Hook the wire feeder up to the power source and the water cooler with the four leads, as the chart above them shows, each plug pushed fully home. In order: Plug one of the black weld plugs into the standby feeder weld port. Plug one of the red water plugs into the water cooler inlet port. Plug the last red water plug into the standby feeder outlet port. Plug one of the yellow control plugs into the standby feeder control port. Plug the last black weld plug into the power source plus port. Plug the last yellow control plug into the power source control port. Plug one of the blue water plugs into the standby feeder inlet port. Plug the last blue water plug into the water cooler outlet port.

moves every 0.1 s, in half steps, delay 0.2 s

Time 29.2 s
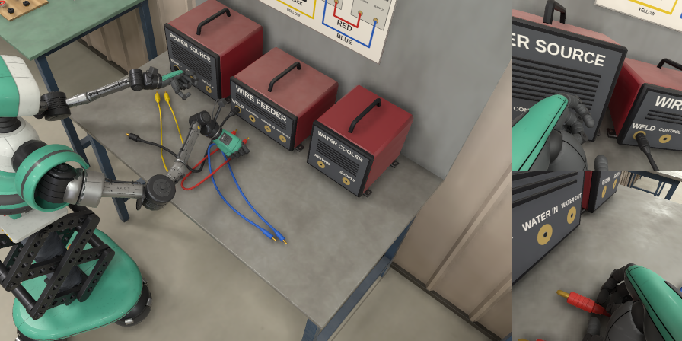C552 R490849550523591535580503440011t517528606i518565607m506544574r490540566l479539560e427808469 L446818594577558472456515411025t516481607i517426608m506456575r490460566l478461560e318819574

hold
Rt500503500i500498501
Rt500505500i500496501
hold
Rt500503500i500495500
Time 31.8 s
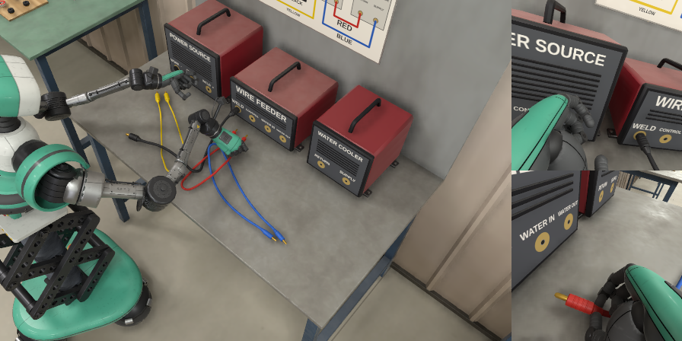C552 R489842547525590536579503438000t518535606i519556608m507545563r490541557l478541552e429806464 L447818594577558472456515411025t516481607i517426608m506456575r490460566l478461560e318819574

R493420420507512495500t501506497i501494497
R492418419507512495500t501507497i501493497
R492418419508512493500t500508496i501492496
R493418420508514493500t501509496
R495418421507514495500t501510495i502491495e500460436
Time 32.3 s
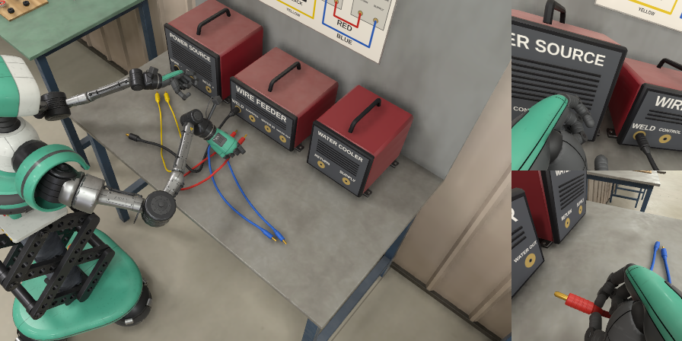C552 R488820526535585540571504430000t517535606i519556608m507545563r490543556l478542551e432800446 L447818594577558472456515411025t516481607i517426608m506456575r490460566l478461560e318819574

R498418420506514494500e498456439
R498416420506516494500e496454440
R498418420506518494500e493458445
R501416419506518494500
R502418420504516493500
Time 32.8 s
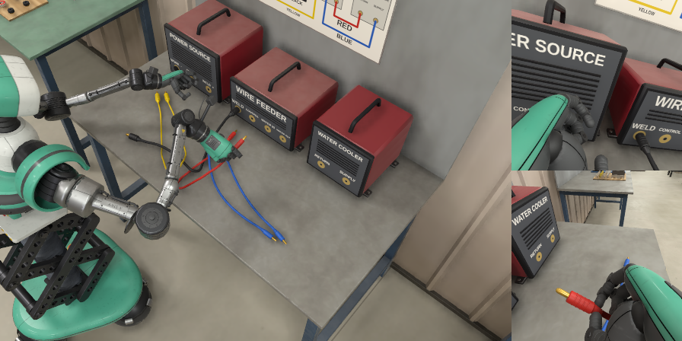C552 R488801507544580540562505422000t518535606i519556608m507545563r490543556l478542551e431790430 L446818594577558472456515411025t516481607i517426608m506456575r490460566l478461560e318819574

R502418420504516493500
R502418420505518491500
R502418420505518491500
R503416423505518491500
R506414425505518491500
